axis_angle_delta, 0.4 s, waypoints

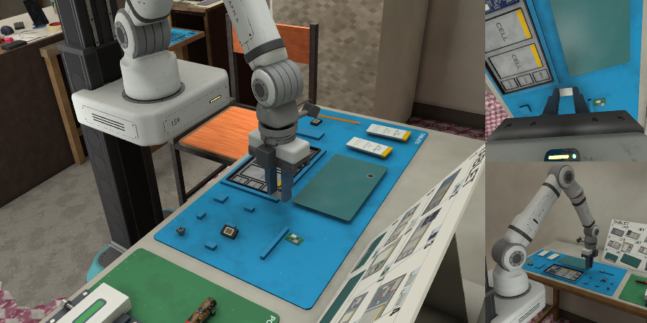R 542 -142 41, 0 0 -100, 99 -14 0, 25. Base. Camera 944 -749 568, -53 66 -53, 80 60 -6

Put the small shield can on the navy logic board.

position: -4.1 6.6 0.3; rotation: 0.00 0.00 -1.00 26.7; gripper: 2.2
base: 0.0 0.0 0.0
